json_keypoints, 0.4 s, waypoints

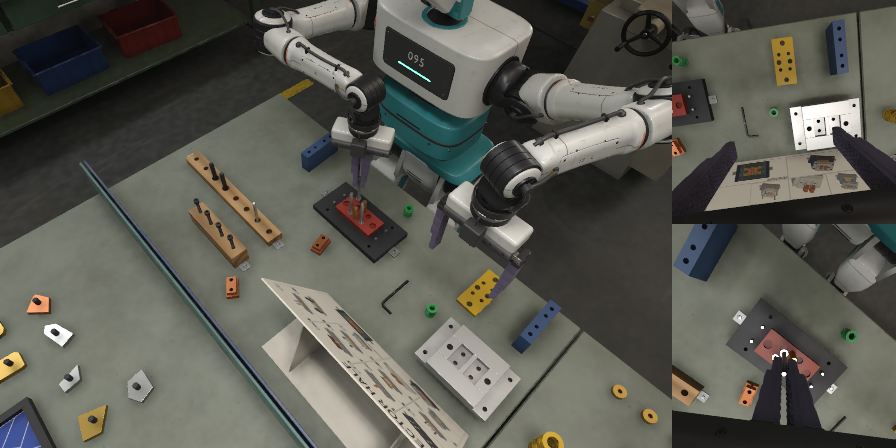R 360 50 142, 0 1 -100, -51 86 0, 7. L 435 393 261, 0 0 -100, 0 100 0, 128. Base. Camera 893 542 983, -39 -42 -82, -74 67 1
{"right": {"points": [359.9, 49.6, 262.1, 366.8, 38.7, 142.0, 353.3, 61.9, 142.1]}, "left": {"points": [434.6, 393.0, 381.2, 434.6, 467.0, 261.2, 434.8, 319.0, 261.1]}, "base": [0.0, 0.0, 0.000]}

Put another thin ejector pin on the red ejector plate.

{"right": {"points": [359.2, 48.7, 239.2, 364.7, 41.0, 119.2, 354.6, 58.3, 119.3]}, "left": {"points": [434.6, 393.1, 381.3, 434.6, 467.1, 261.3, 434.7, 319.1, 261.3]}}
